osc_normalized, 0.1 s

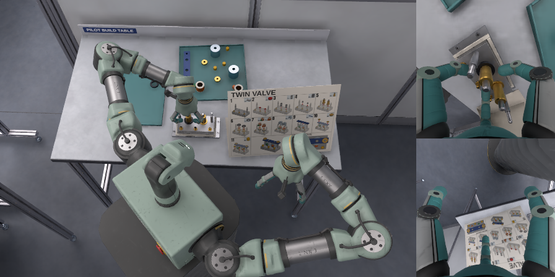R 356 -140 289, 0 0 -100, 0 100 0, 142, tips 0 -82 147, 71 41 147, -71 41 147. L 339 349 68, 1 0 -100, 67 74 1, 49, tips 0 32 133, 28 -16 133, -28 -16 133. Base. Camera -85 -329 1436, 28 36 -89, 77 -64 -2

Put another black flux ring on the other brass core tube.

[0.000, 0.000, 0.000, 0.000, 0.000, 0.000, -1.00, 0.000, 0.000, 0.000, 0.000, 0.000, 0.000, 0.000, 0.000, 0.000, 0.001, 0.034, 0.113, -0.001, 0.000, -0.006, 0.32, 0.000, 0.000, 0.000, 0.000, 0.000, 0.000, 0.000, 0.000, 0.000, 0.000, 0.000, 0.000]
